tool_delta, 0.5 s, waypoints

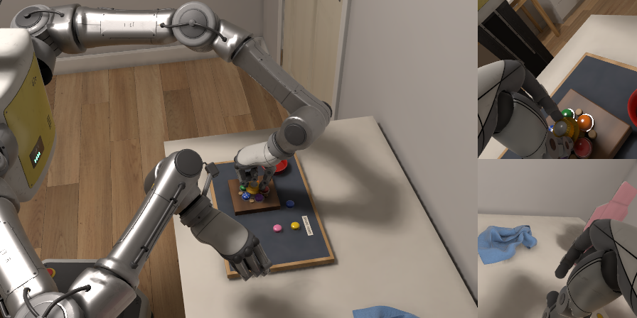R 15 921 699, 35 93 -5, 66 -29 -70, 9, tips 17 32 122, 18 69 124, 7 47 80, -11 44 71. L 19 1018 1024, 0 100 1, 98 0 -21, 11, tips 15 -31 134, 17 -69 136, 7 -48 67, -11 -46 60. Base. Camera 1082, -1 68 74, 100 2 0

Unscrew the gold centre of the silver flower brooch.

R500500500500500500499t500500500i499500500m500500500r500500499 L500500500501499363489t501490497i502512497m500500500r500500500 B500500500
